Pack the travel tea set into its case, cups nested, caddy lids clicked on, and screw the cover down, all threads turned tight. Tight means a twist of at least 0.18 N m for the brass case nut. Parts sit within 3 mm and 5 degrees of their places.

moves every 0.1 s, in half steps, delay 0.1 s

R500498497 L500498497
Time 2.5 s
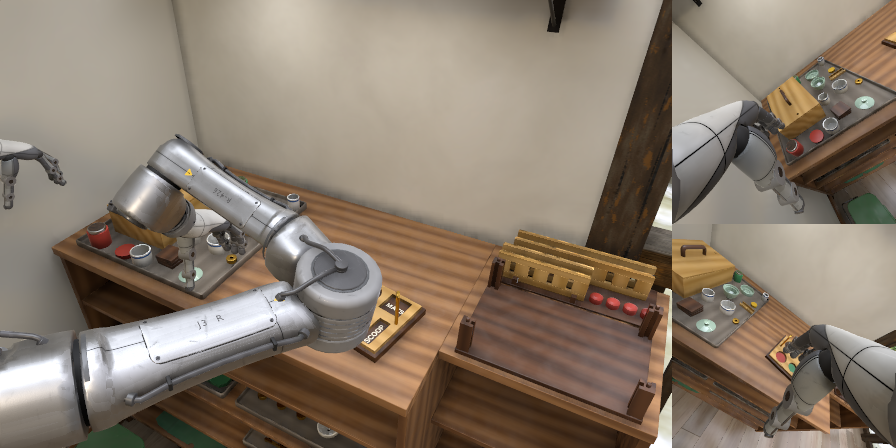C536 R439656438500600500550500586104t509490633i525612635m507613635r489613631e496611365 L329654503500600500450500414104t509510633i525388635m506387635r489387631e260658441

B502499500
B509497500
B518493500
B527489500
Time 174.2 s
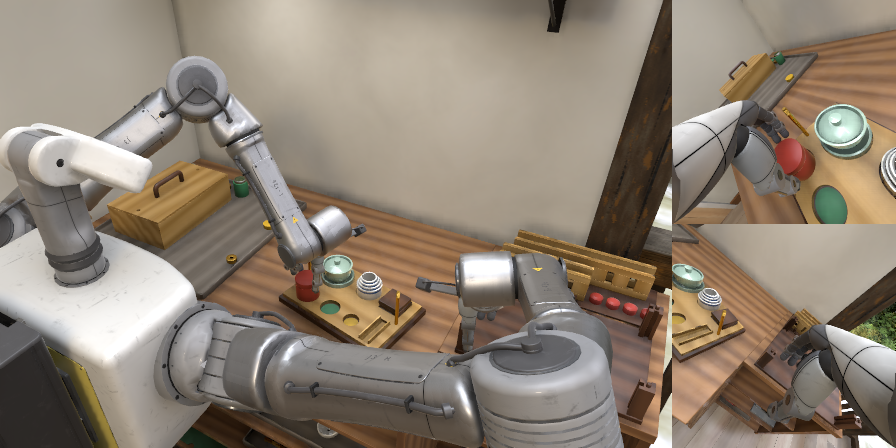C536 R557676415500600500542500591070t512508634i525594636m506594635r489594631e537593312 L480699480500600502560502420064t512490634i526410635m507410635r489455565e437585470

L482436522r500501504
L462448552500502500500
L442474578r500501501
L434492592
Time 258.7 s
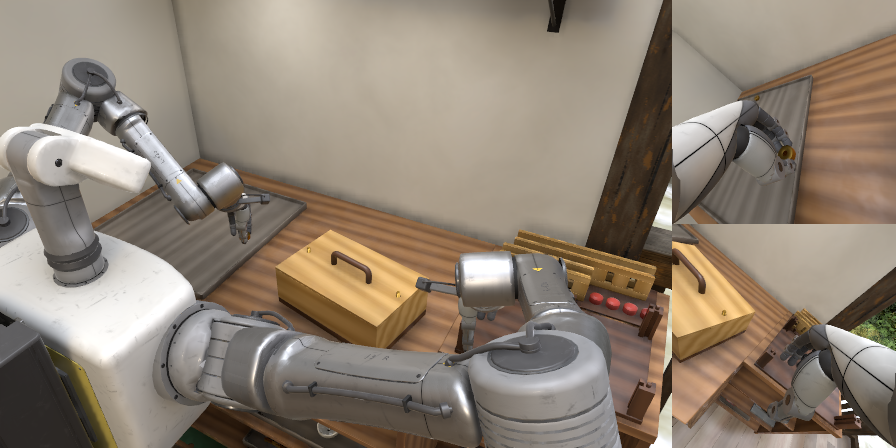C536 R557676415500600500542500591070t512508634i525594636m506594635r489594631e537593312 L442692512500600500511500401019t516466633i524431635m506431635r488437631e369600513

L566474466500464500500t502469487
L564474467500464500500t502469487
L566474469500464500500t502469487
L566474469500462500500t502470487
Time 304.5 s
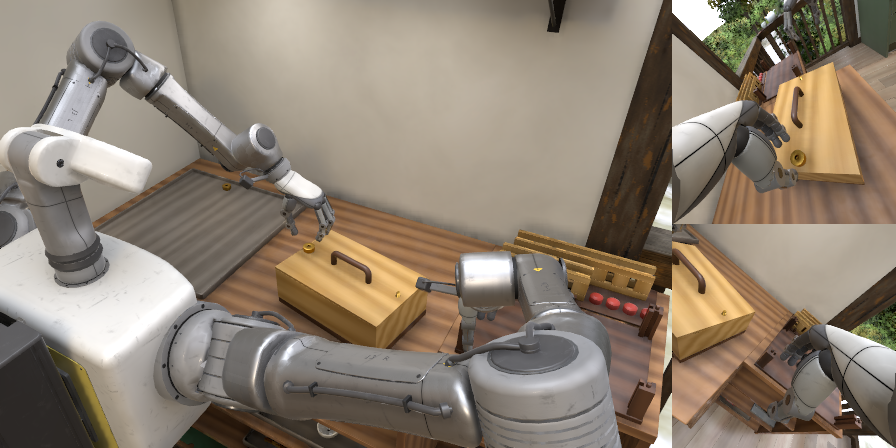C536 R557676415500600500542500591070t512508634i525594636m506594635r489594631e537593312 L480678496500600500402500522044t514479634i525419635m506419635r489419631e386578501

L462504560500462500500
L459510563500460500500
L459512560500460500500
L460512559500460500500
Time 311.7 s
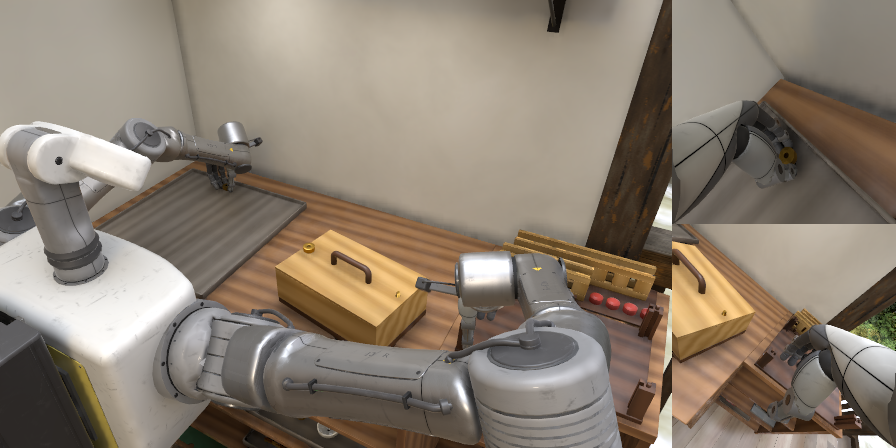C536 R557676415500600500542500591070t512508634i525594636m506594635r489594631e537592312 L410714611500600500569500427022t515472634i525433635m507433636r489437631e385634517

Lt502477493i498512496m500508497
L497490497t502477493i498513496m500509497
L497478497t502477492m500509496
L505466486t502477492
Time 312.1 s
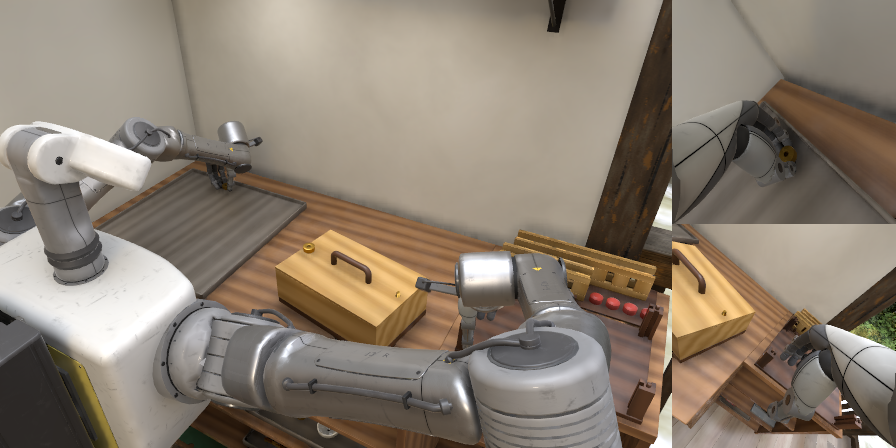C536 R557676415500600500542500591070t512508634i525594636m506594635r489594631e537592312 L410713611500600500569500427020t515469634i525432635m506433636r489439631e385634517

L518458464t502478493
L533456440t502477492i498515494m500510496e487430499
L548460418t502473490i498517493m500511495
L556466407t503470488i498519493m499512495
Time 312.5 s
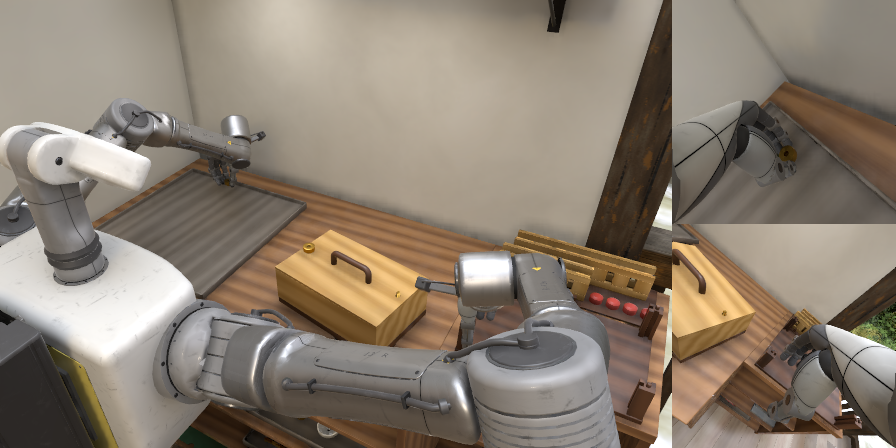C536 R557676415500600500542500591070t512508634i525594636m506594635r489594631e537592312 L415706602500600501569500427019t515468634i524432635m507433636r489439631e381623517

L556470404t503468487i498519493
L556472404t503468487
L559470404t502469488i497520492m500511495e521456487
L559468404t502470488e528458485
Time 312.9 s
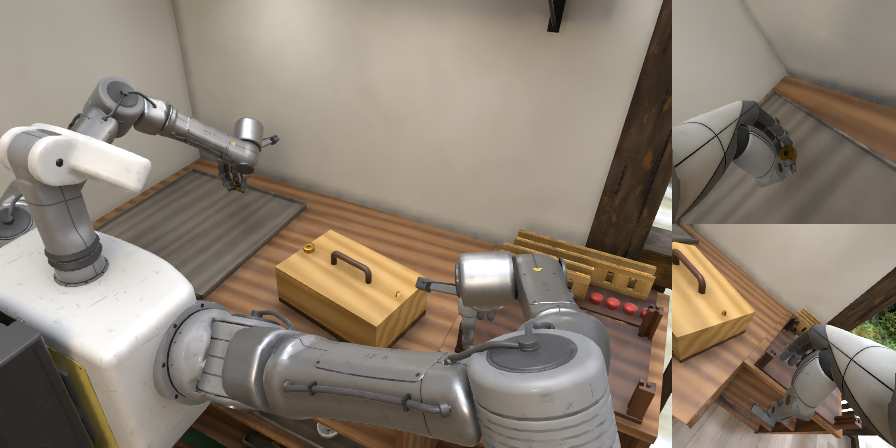C536 R557676415500600500542500591070t512508634i525594636m506594635r489594631e537593312 L427700583500600501569501427018t516467633i525432635m506434635r489439631e379610515

L557468402t502470488e531462485
L557470402t502469488e532466484
L557472402t502469488e538470484
L557472402t502469488e542474482
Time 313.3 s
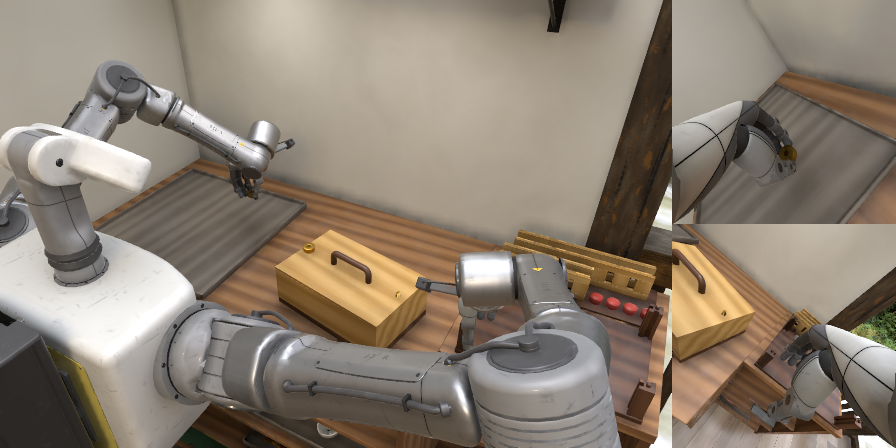C536 R557676415500600500542500591070t512508634i525594636m506594635r489594631e537593312 L440693563500600501569500427018t516468633i525432635m506435635r489439631e384601512

L559470404t502469488e545474479
L559470404t502469488e549478478
L556470404t501469488e552478475
L556470404t501470488
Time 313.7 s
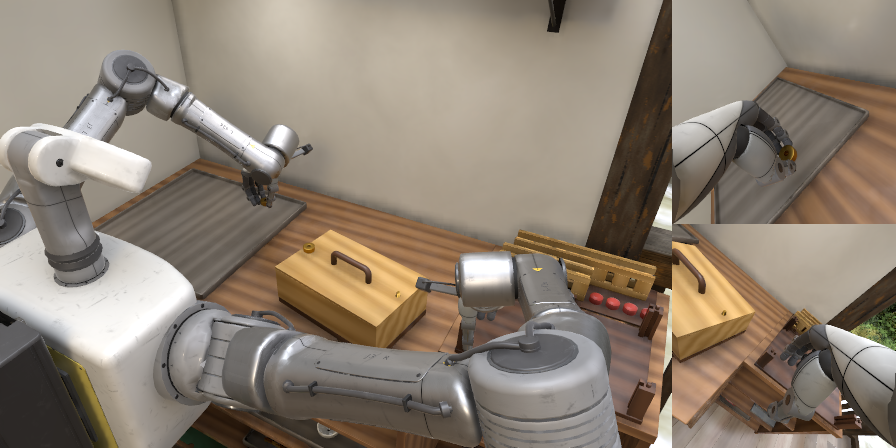C536 R557676415500600500542500591070t512508634i525594636m506594635r489594631e537593312 L452688543500600501569500427018t516467633i525432635m506435635r489439631e392594508

L557470402t501470488
L559470404t501470488
L559470404t501470488
L557470402t501470488e564482459
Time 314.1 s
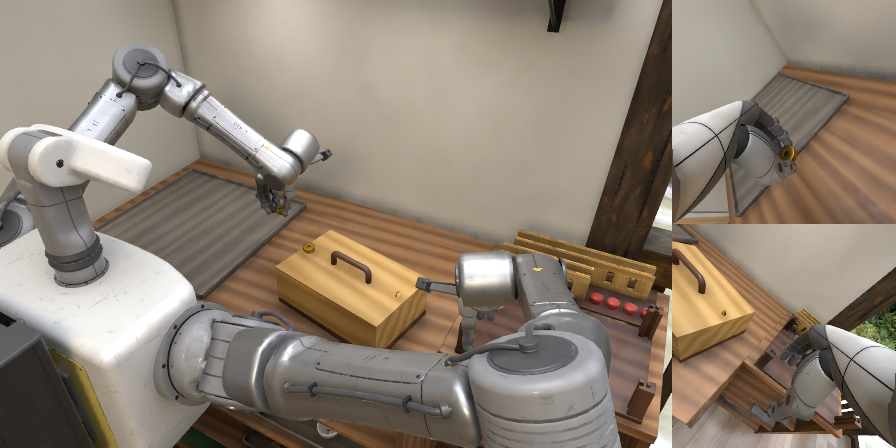C536 R557676415500600500542500591070t512508634i525594636m506594635r489594631e537593312 L464682523500600501569500427018t516468633i525432635m506435635r489439631e402589502

L557470402t501470488e565482455
L557470402t501470488e565486452
L557472405t500470488
L557470405t500470488
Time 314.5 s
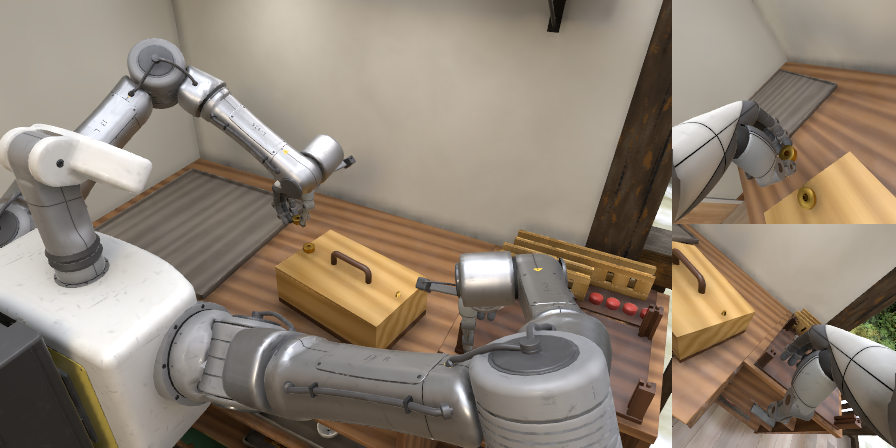C536 R557676415500600500542500591070t512508634i525594636m506594635r489594631e537593312 L476676503500600501569500427018t516468633i525432635m506435635r489439631e414585493

L556470404t500470488e564490442
L553470407t500470488e565476424
L549474414t500470488e559478421
L538484431t500470488i498521492
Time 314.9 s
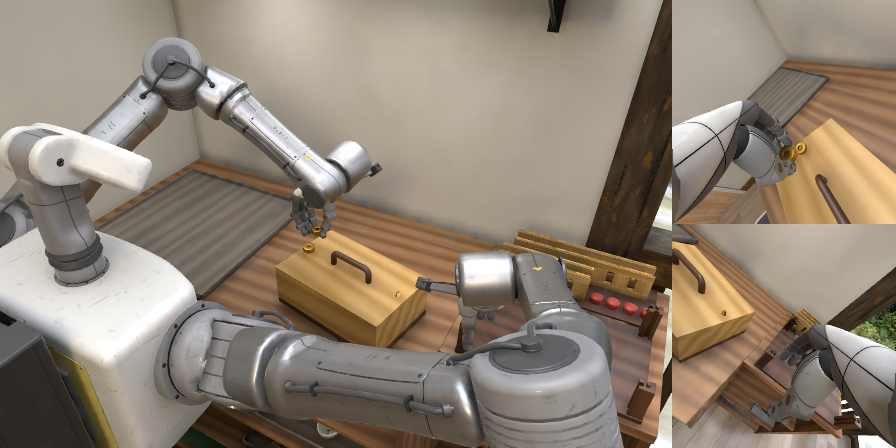C536 R557676415500600500542500591070t512508634i525594636m506594635r489594631e537593312 L488670484500600501569500427018t516468633i525432635m506435635r489439631e426581480

L522500460t500470488
L507510484t500470488
Lt500470488
L499500499t500470488
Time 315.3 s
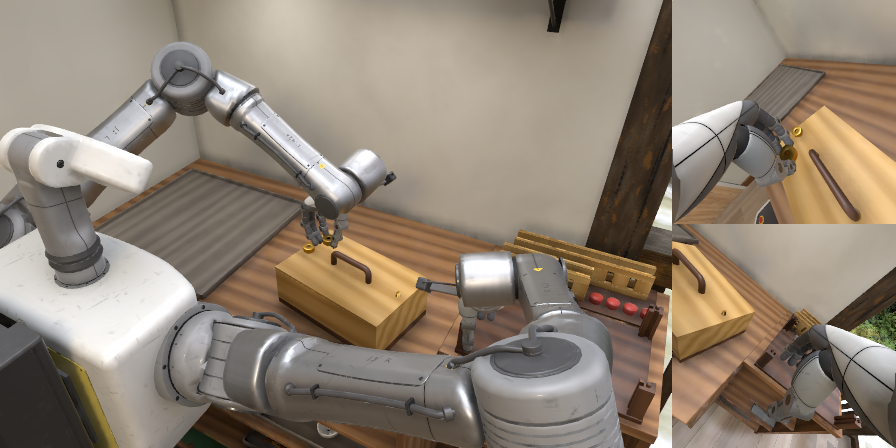C536 R557676415500600500542500591070t512508634i525594636m506594635r489594631e537593312 L493670476500600500569500427018t516467633i527432635m506435635r489439631e433581472

L497496497500500500500t500470488
L497498497t500470488
Lt500470488i495521492 B500497500
Lt500470488 B500488500
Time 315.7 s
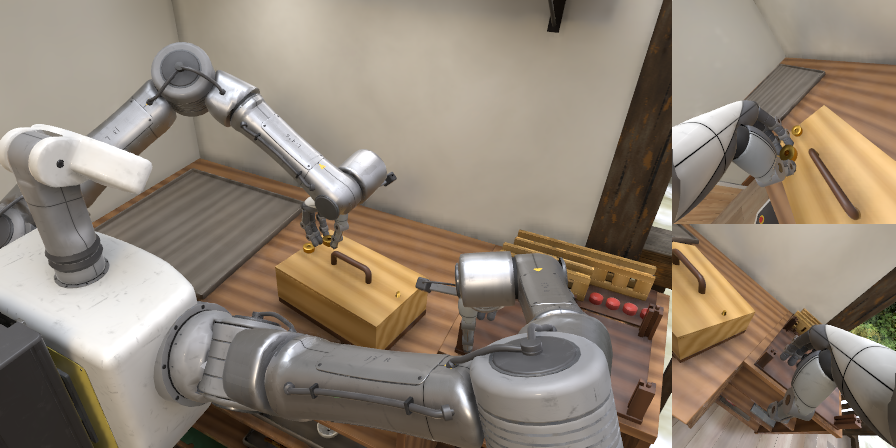C536 R557676415500600500542500591070t512508634i525594636m506594635r489594631e537593312 L493670476500600500569500427018t516467633i527432635m506435635r489439631e433581472

Lt500470488 B500476500
Lt499470488 B500464500
Lt499470488 B499455499
Lt499470488m501510496 B499449499
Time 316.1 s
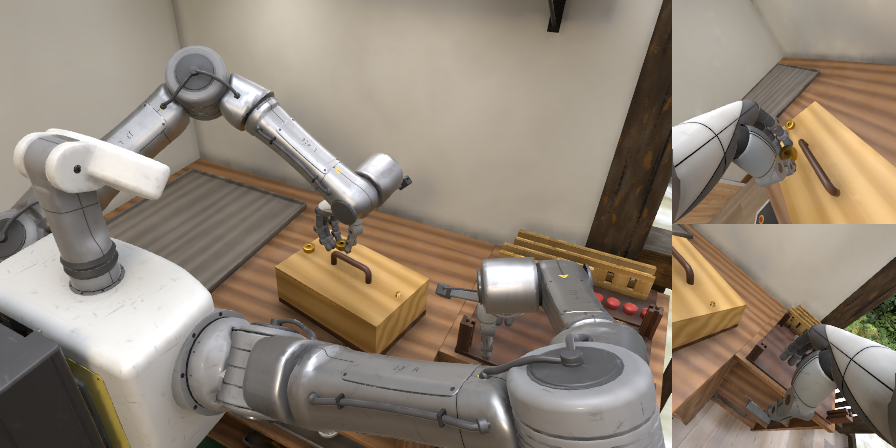C536 R566676409500600500542500591070t512508634i525594636m506594635r489594631e544593308 L502670470500600500569500427018t516467633i525432635m506435635r489439631e441581467

Lt499470488 B499447499
Lt499470488 B500449500
Lt499470488i497521491 B500454500
Lt499470488 B500462500
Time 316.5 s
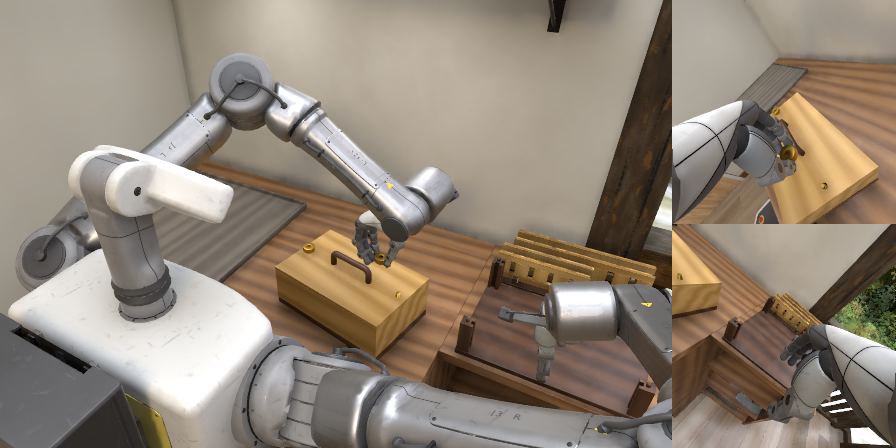C536 R585676397500600500542500591070t512508634i525594636m506594635r489594631e563593296 L522670459500600500569500427018t516468633i525432635m507435635r489439631e459581456

Lt499470488 B500472499
Lt499470488m499510496 B500485499
Lt499470488
Lt499470488
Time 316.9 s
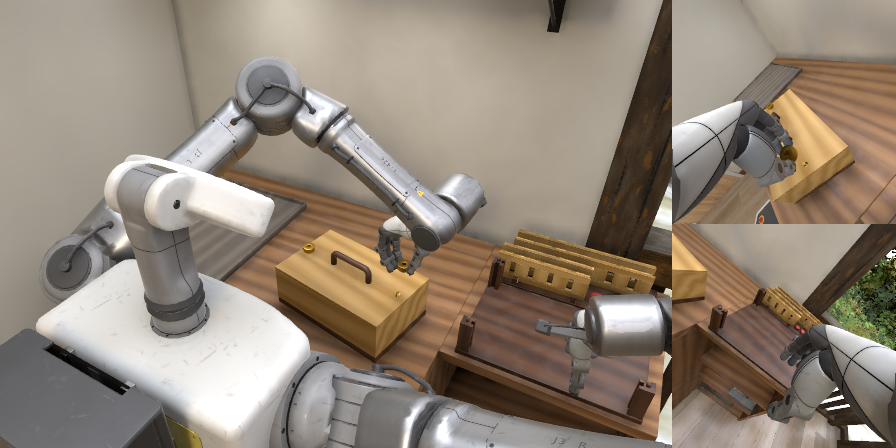C536 R594676392500600500542500591070t512508634i525594636m506594635r489594631e573593290 L531670453500600500568500427018t516468633i525432635m507435635r489439631e470581450

Lt499470488
Lt499470488
Lt499470488
Lt499470488
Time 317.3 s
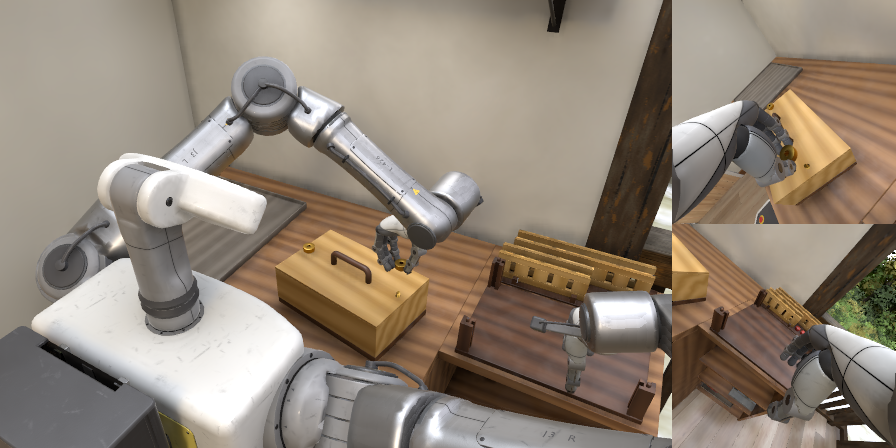C536 R593676393500600500542500591070t512508634i525594636m506594635r489594631e573593290 L530670454500600500568500427018t516468633i525432635m506435635r489439631e470581450

Lt499470488
Lt499470488
Lt498470488
Lt498470488
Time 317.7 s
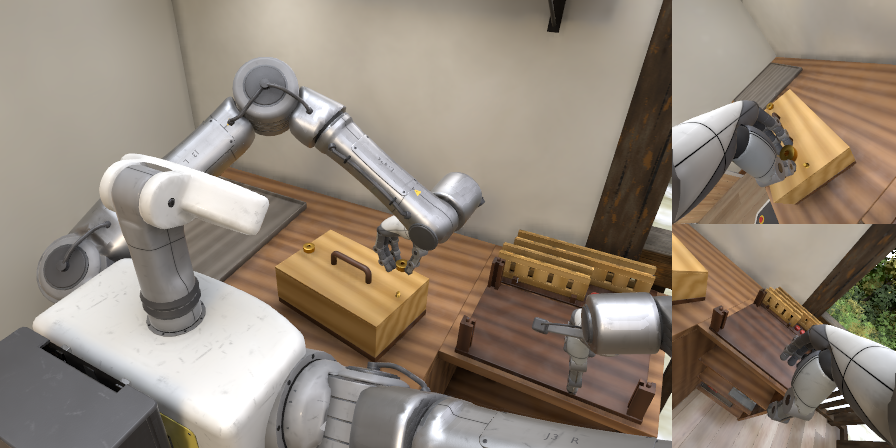C536 R593676392500600500542500591070t512508634i525594636m506594635r489594631e573593290 L530670454500600500568500427018t516468633i525432635m506435635r489439631e470581450

L499500499t498470488
L494512500t498470488
L492528503t498470488
L493546502t498470488m500510495
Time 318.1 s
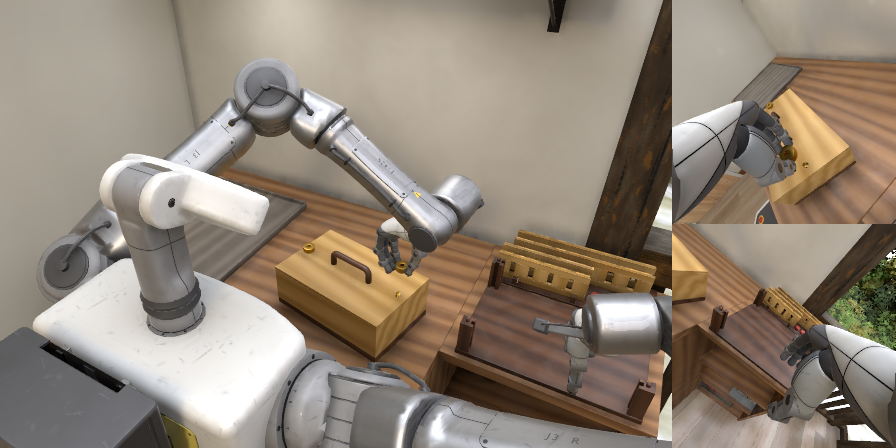C536 R594676392500600500542500591070t512508634i525594636m506594635r489594631e573593290 L530672454500600500569500427018t516468633i525432635m506435635r489439631e470582450

L497554500t498470488
L499548499t498470488
L497532500t498470488m500509496
L496514499t498470488
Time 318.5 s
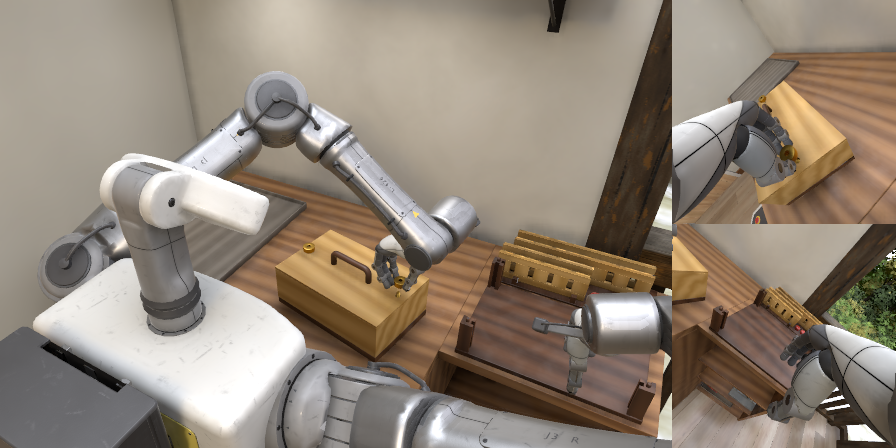C536 R594676392500600500542500591070t512508634i525594636m506594635r489594631e573593290 L530683454500600500568500427018t516468633i525432635m507435635r489439631e473587452

L496504499t498470488
Lt498470488
Lt498470488
Lt498470488
L496500499t498470488
L494504497t498470488
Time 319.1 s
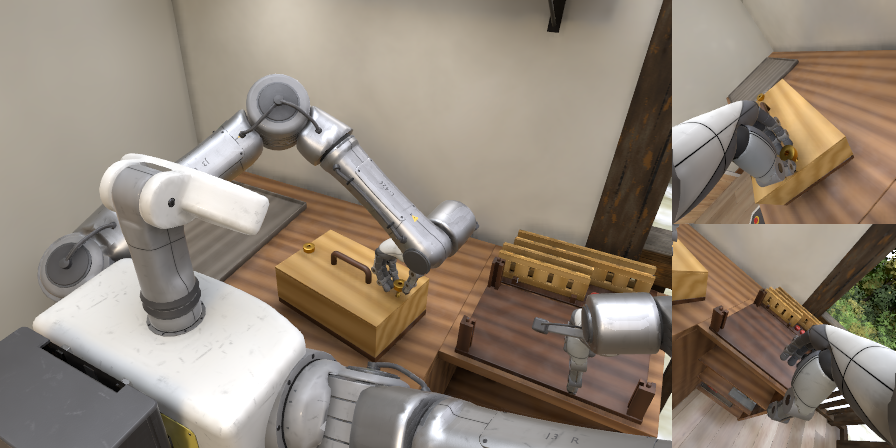C536 R594676392500600500542500591070t512508634i525594636m506594635r489594631e573593290 L530684454500600500568500427018t516468633i525432635m507435635r489439631e473589452

L494508497t498470488i497521491
L496512499t498470488
L497512500t498470488
L496512499t498470488
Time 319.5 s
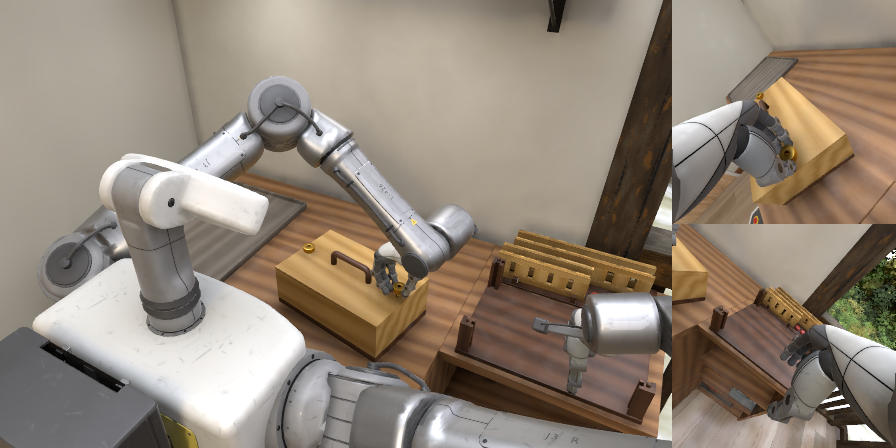C536 R593676392500600500542500591070t512508634i525594636m506594635r489594631e573593290 L529686454500600500569500427018t516468633i526433635m507436635r489439631e473590452

L496512499t498469488
Lt498469488i496520492m500508497
Lt498469488m500507498
Lt498469488
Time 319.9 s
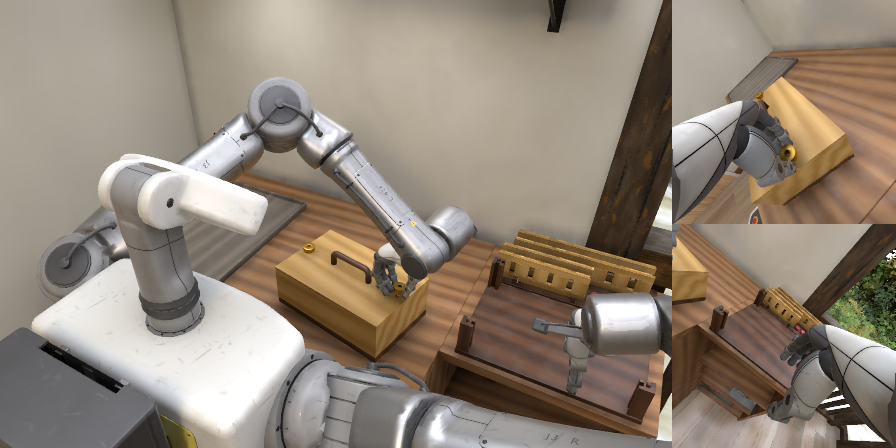C536 R593676392500600500542500591070t512508634i525594636m506594635r489594631e573593290 L529686454500600500569500427017t516468634i525433635m507436634r489439631e474590452

L497506497t498469488
L499500499t498469488
L499494499t497469488
L497490500t497469488
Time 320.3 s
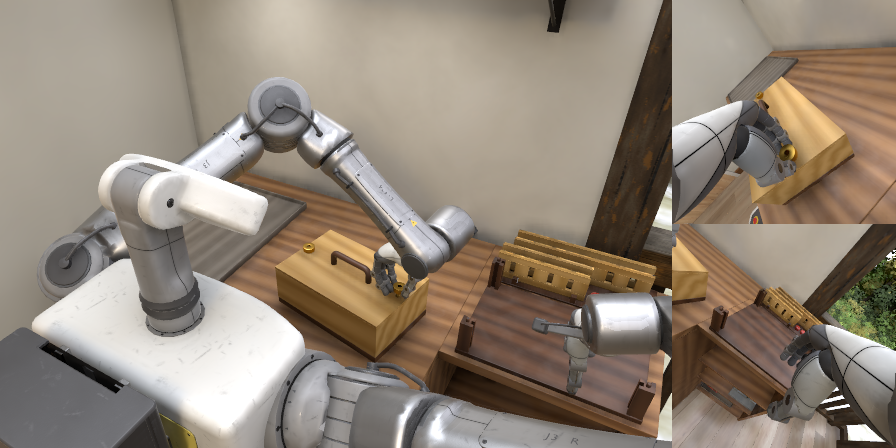C536 R593676392500600500542500591070t512508634i525594636m506594635r489594631e573593290 L529686454500600500569500427018t516468633i524432635m507436635r489439631e474590452

L496486499t497470488
L496488499t497470488
Lt497469488
L499496499t497469488
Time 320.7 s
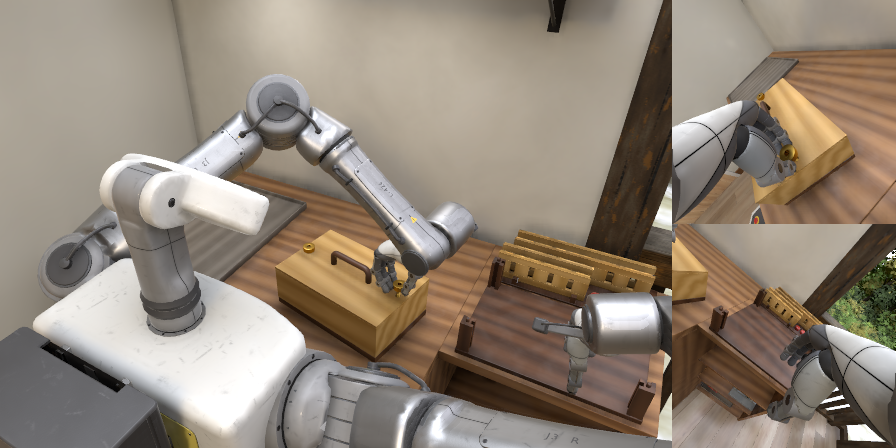C536 R593676392500600500542500591070t512508634i525594636m506594635r489594631e573593290 L529685454500600500568500427018t516468633i524432635m507436635r489439631e473589452

Lt497469488
Lt497470488
Lt497470488
L496502499t497470488
L496506499t497469488
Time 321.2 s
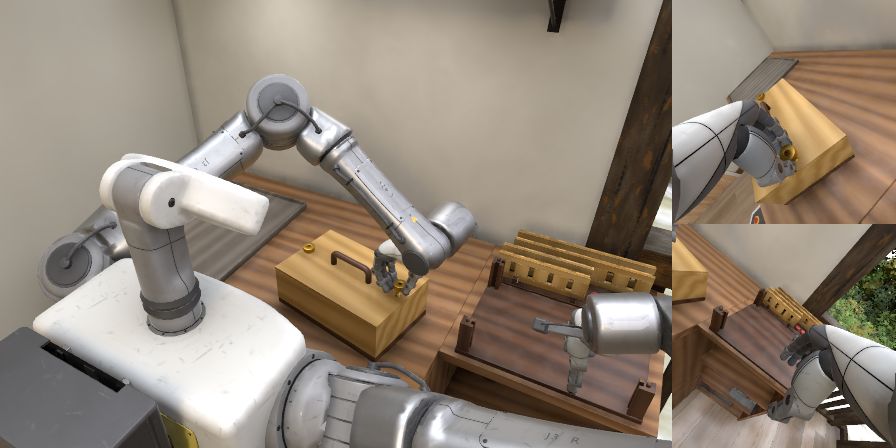C536 R594676392500600500542500591070t512508634i525594636m506594635r489594631e573593290 L529684454500600500568500427018t516468633i524432635m507436635r489439631e473589452

L497510500t497469488
L499512499t497470488
L499512499t496470488
Lt496470488
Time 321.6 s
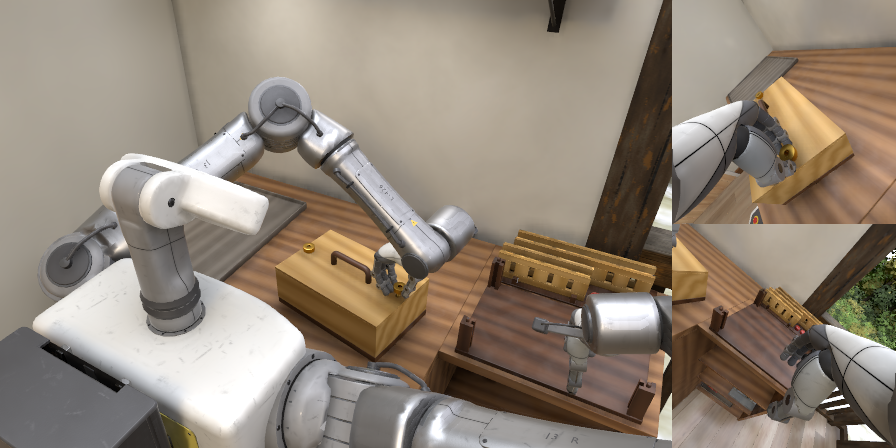C536 R593676392500600500542500591070t512508634i525594636m506594635r489594631e573593290 L529686454500600500569500427018t516468633i524432635m507436635r489439631e474590452

Lt496470488
L497508500t496470488m500507497
Lt496470488
L496506499t496470488
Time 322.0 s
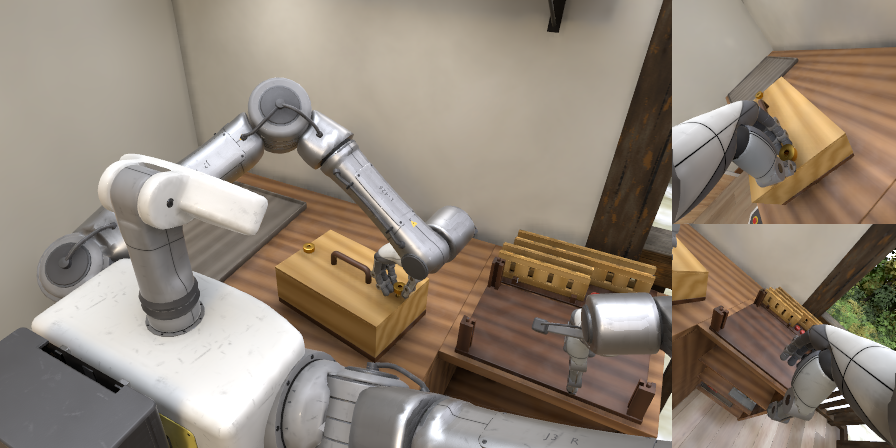C536 R593676392500600500542500591070t512508634i525594636m506594635r489594631e573593290 L529686454500600500569500427018t516468633i524432635m507436634r489439631e474590452

L496500499t496469488m500506498
L497494500t496469488
L497488500t496470488
L497484497t496470488
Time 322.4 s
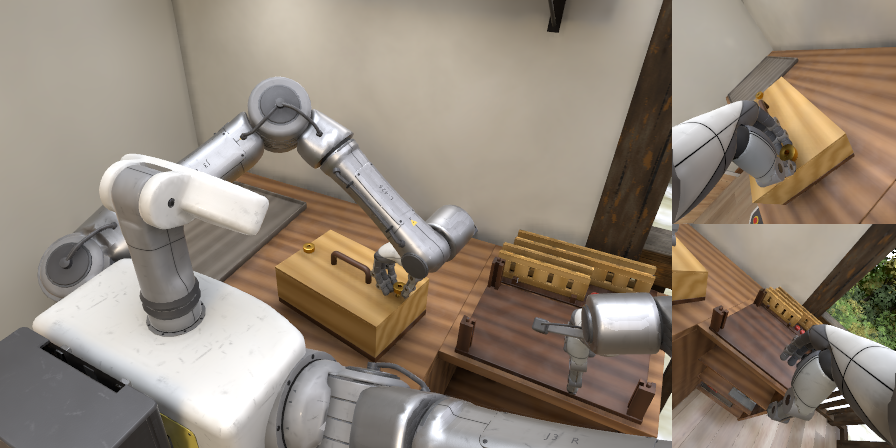C536 R594676392500600500542500591070t512508634i525594636m506594635r489594631e573593290 L529686454500600500568500427018t516468633i524432635m507436635r489439631e474590452

L497488497t496470488
Lt496470488
L497498500t496470488
Lt496470488
Lt495470488
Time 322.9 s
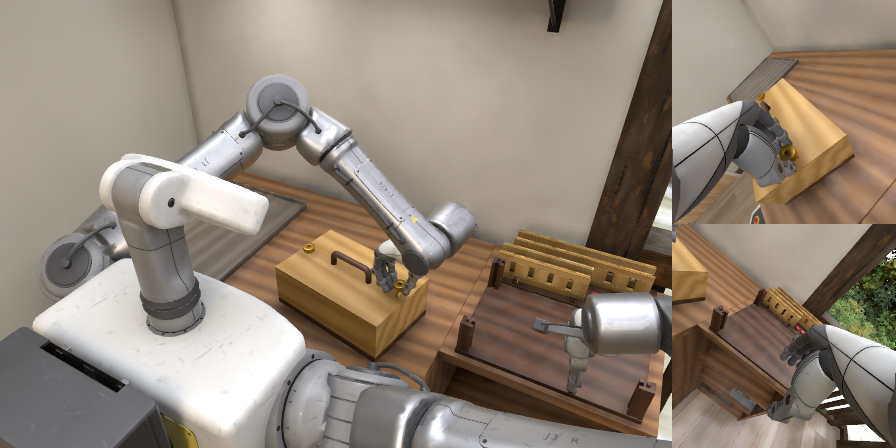C536 R594676392500600500542500591070t512508634i525594636m506594635r489594631e573593290 L529684454500600500568500427018t516468633i524432635m507436635r489439631e473589452

Lt495470488
Lt495470488
L497500500t495470488
L499504501t495470488
L497510500t495470488
L497512500t495470488
L497512500t495470488
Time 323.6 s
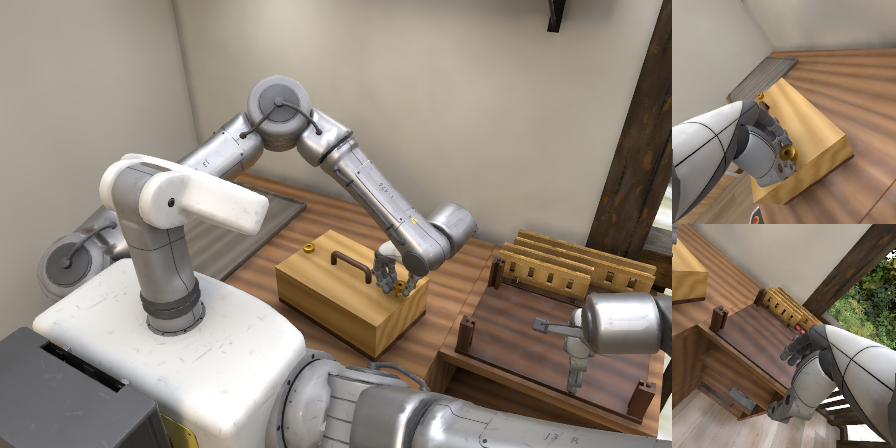C536 R594676392500600500542500591070t512508634i525594636m506594635r489594631e573593290 L529686454500600500569500427018t516468633i524432635m507436635r489439631e473590453

L497510497t495470488
Lt495470488
L497508500t495470488
Lt495470488
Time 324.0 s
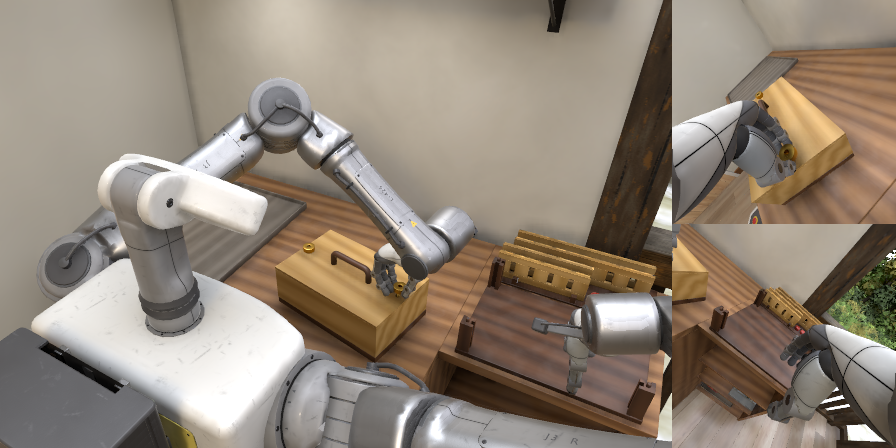C536 R593676392500600500542500591070t512508634i525594636m506594635r489594631e573593290 L529687454500600501569500427018t516468633i524432635m507436635r489439631e474591453

Lt495470488
L497504500t495470488
L497498500t495470488
L497492500t495470488
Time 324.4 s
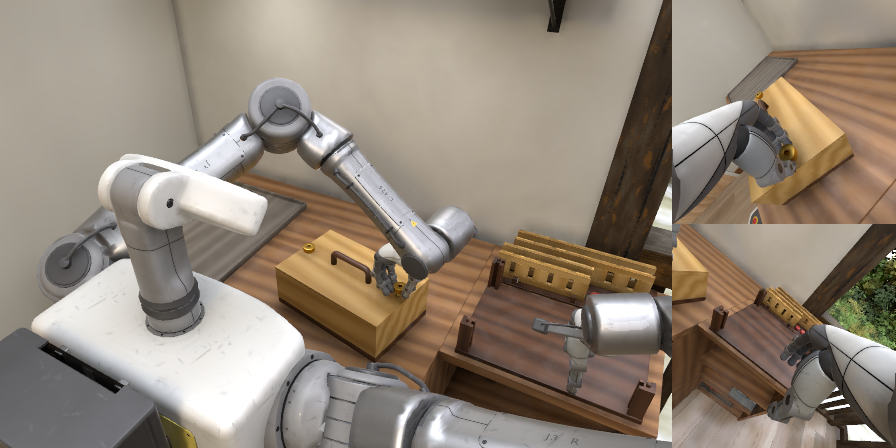C536 R593676392500600500542500591070t512508634i525594636m506594635r489594631e573593290 L529686454500600500568500427018t516468633i524432635m507436634r489439631e474591453

L496486499t495470488e501492493
L497484497t494470488
Lt494470488
Lt494470488
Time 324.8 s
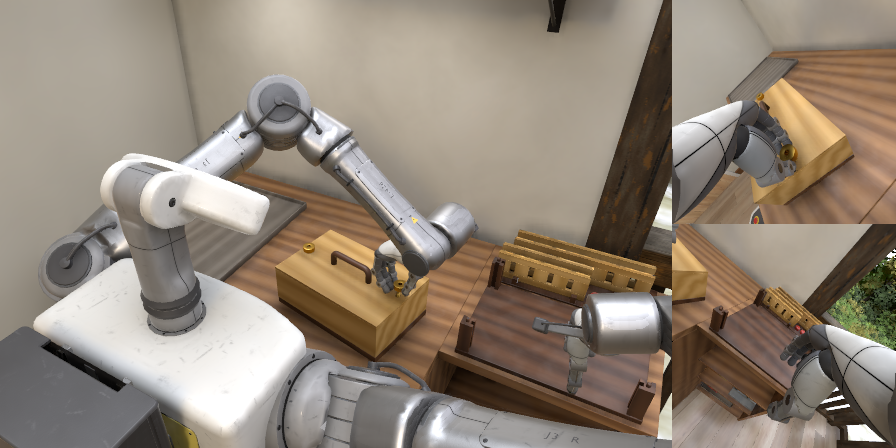C536 R594676392500600500542500591070t512508634i525594636m506594635r489594631e573593290 L529685454500600500568500427018t516468633i524432635m507436635r489439631e473589452

Lt494470488
Lt494470488
Lt494470488
L496498499t494470488
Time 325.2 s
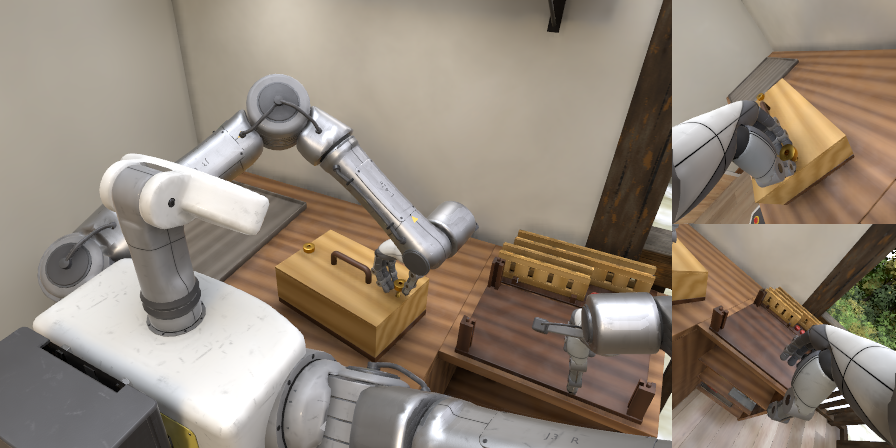C536 R594676392500600500542500591070t512508634i525594636m506594635r489594631e573593290 L529684454500600500568500427018t516468633i524432635m507436635r489439631e473589452

Lt494470488
L496498502t494470488
Lt494470488
Lt494470488
Lt494470488
L497498497t494470488
L496500496t494470488
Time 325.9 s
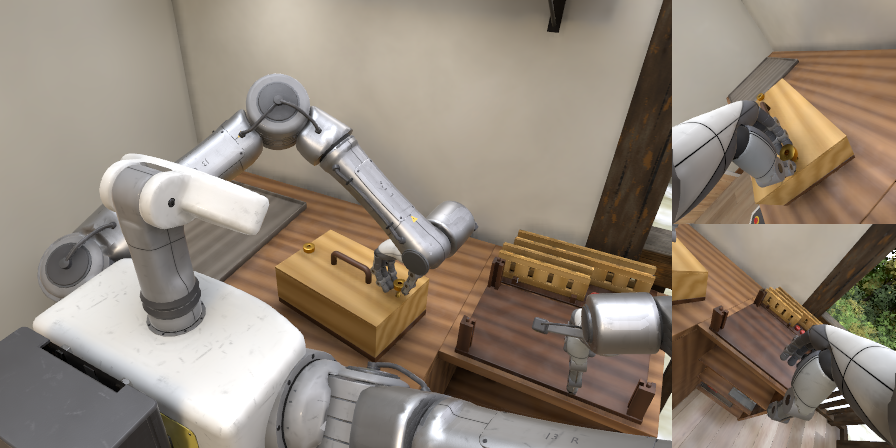C536 R594676392500600500542500591070t512508634i525594636m506594635r489594631e573593290 L529684454500600500568500427018t516468633i524432635m507436635r489439631e473589452

L494502494t494470488
L496502496t493470488
L497502497t493470488
L497506500t493470488
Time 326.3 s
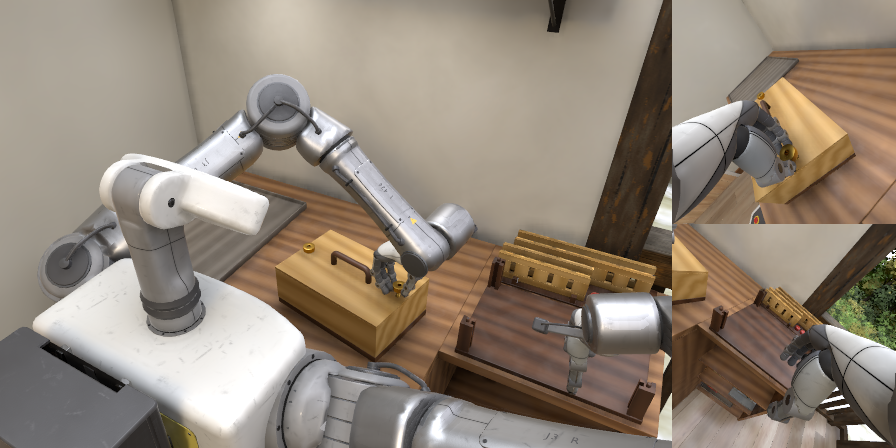C536 R593676392500600500542500591070t512508634i525594636m506594635r489594631e573593290 L529685454500600500568500427018t516468633i524432635m507436635r489439631e473589452

L497510500t493470488
L496510499t493470488
L497510497t493470488
Lt493470488
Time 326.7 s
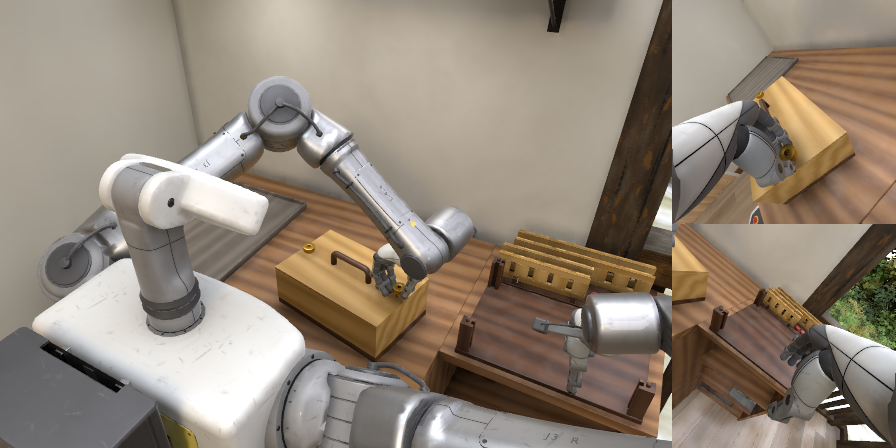C536 R593676392500600500542500591070t512508634i525594636m506594635r489594631e573593290 L529687454500600500569500427018t516468633i524432635m507436635r489439631e474590452

Lt493470488
Lt493470488
Lt493470488
L497506500t493470488
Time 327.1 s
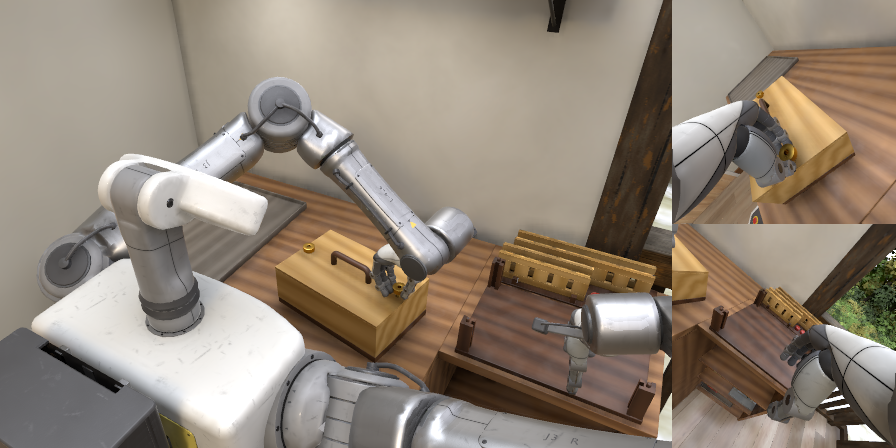C536 R593676392500600500542500591070t512508634i525594636m506594635r489594631e573593290 L529687454500600500569500427018t516468633i524432635m507436634r489439631e474590452

L497500500t493470488
L497494500t493470488
L499490499t493470488
L497484497t493470488
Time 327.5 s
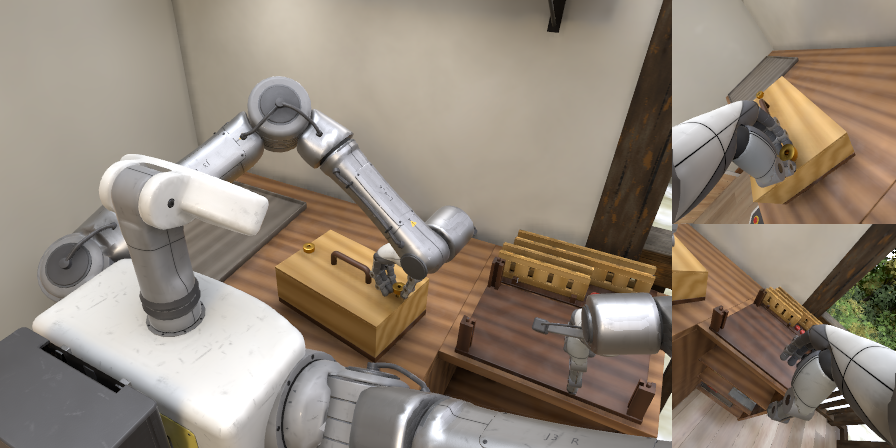C536 R594676392500600500542500591070t512508634i525594636m506594635r489594631e573593290 L529686454500600500569500427018t516468633i524432635m507436635r489439631e474590452

Lt493470488
L496494499t492470488
L497498500t492470488
Lt492470488
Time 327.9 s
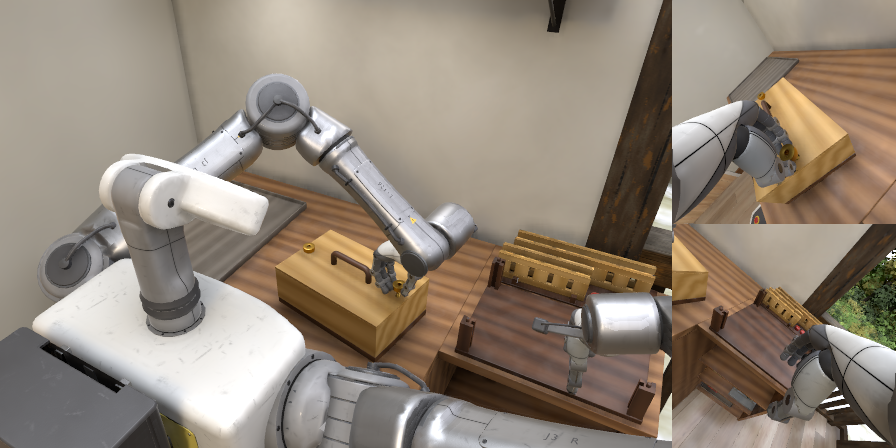C536 R593676392500600500542500591070t512508634i525594636m506594635r489594631e573593290 L529685453500600500568500427018t516468633i524432635m507436635r489439631e473589452

Lt492470488
Lt492470488
L499498499t492470488
L500500500t492470488
L500504500t492470488
L500510500t492470488
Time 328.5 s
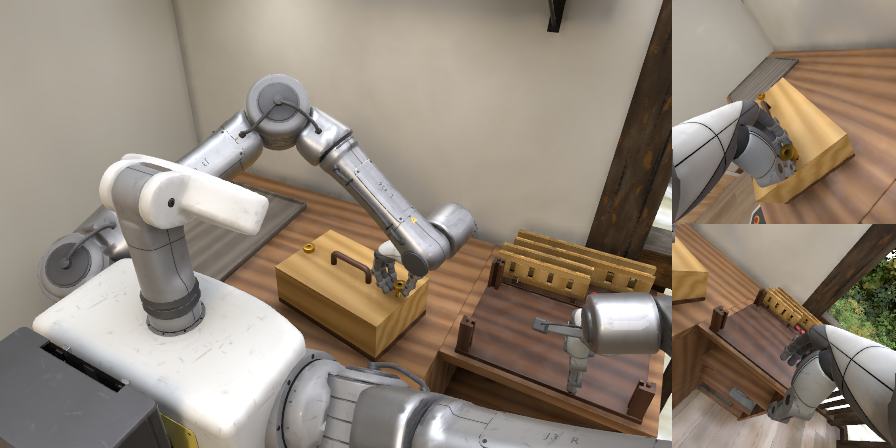C536 R593676392500600500542500591070t512508634i525594636m506594635r489594631e573593290 L529685454500600500568500427018t516468633i524432635m507436635r489439631e473589452

L499512499t492470488
L497512500t492470488
L496510499t492470488
Lt492470488
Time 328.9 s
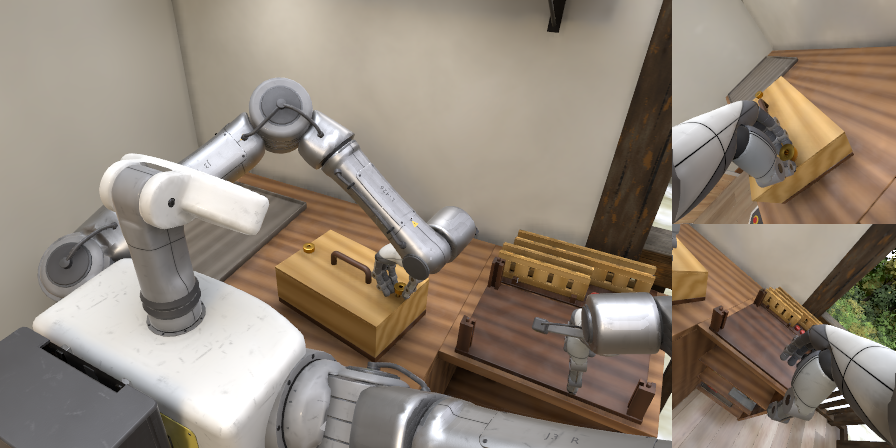C536 R593676392500600500542500591070t512508634i525594636m506594635r489594631e573593290 L529687454500600500569500427018t516468633i524432635m507436634r489439631e474590452

Lt492470488
Lt492470488
Lt492470488m499505499
L497504500t492470488
L497496500t491470488
L496490499t491470488m500505498
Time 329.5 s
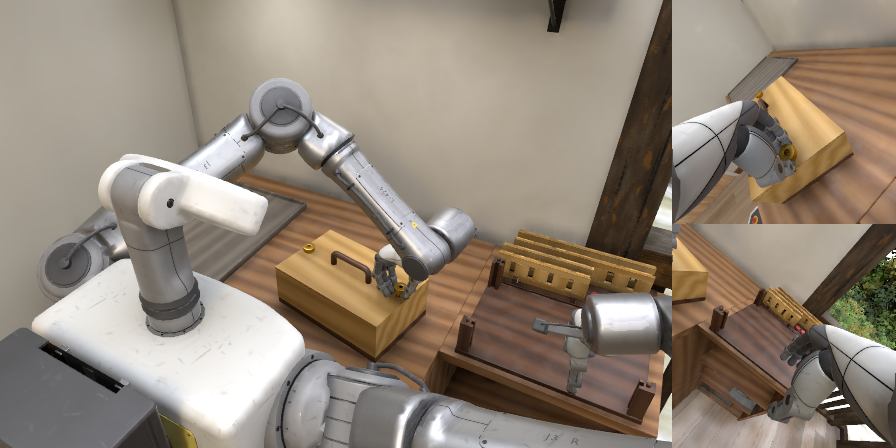C536 R593676392500600500542500591070t512508634i525594636m506594635r489594631e573593290 L529687454500600500568500427017t516468633i524432635m507437635r489439631e474590452

L496486499t491470488m500506497
L496486499t491470488
Lt491470488
L499496499t491470488
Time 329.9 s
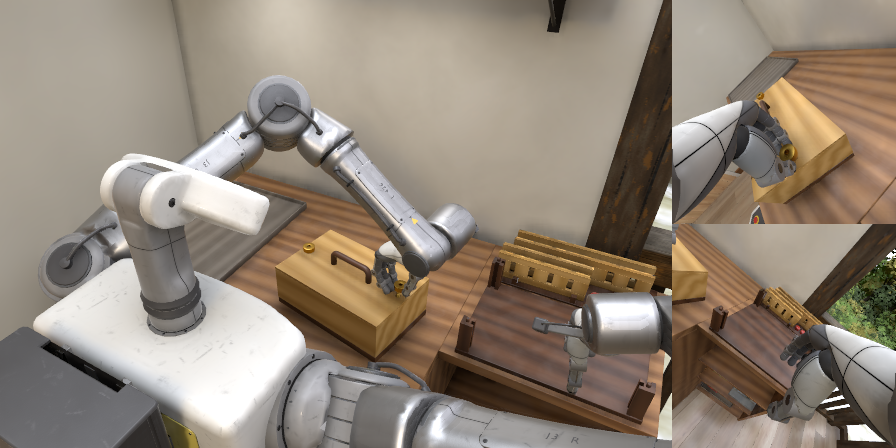C536 R594676392500600500542500591070t512508634i525594636m506594635r489594631e573593290 L529685454500600500568500427017t516468633i524432635m507437635r489439631e473589452

Lt491470488
Lt491470488m500505498
Lt491470488
L496498499t491470488
